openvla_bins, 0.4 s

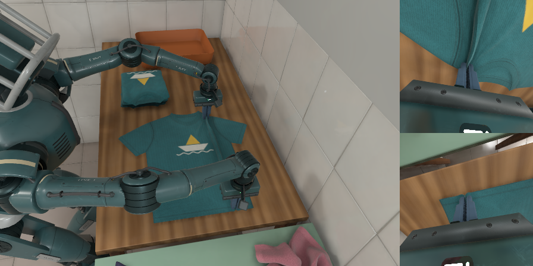R 114 232 991, -6 70 71, -98 9 -17, 4. L 25 -73 1289, -6 71 71, -98 9 -18, 4. Base. Camera 869, 6 -71 -70

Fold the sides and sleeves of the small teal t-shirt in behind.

128 123 123 128 129 125 3 128 123 123 128 129 127 2 128 128 128
